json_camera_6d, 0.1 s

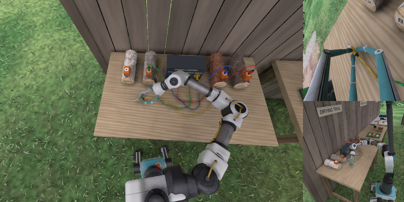R -75 -16 867, -72 36 59, 66 12 74, 14, tips 0 -10 198, 14 6 199, -13 5 200. Base. Camera 846, 0 -36 -93
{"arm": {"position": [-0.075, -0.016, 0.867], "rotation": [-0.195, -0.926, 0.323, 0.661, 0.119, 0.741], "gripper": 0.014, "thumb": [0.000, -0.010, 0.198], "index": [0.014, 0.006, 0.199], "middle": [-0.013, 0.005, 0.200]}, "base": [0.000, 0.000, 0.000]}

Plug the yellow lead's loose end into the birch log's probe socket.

{"arm": {"position": [-0.084, -0.050, 0.817], "rotation": [-0.322, -0.920, 0.221, 0.714, -0.083, 0.696], "gripper": 0.000, "thumb": [0.000, -0.009, 0.198], "index": [0.006, 0.003, 0.197], "middle": [-0.005, 0.003, 0.197]}, "base": [0.000, 0.000, 0.000]}
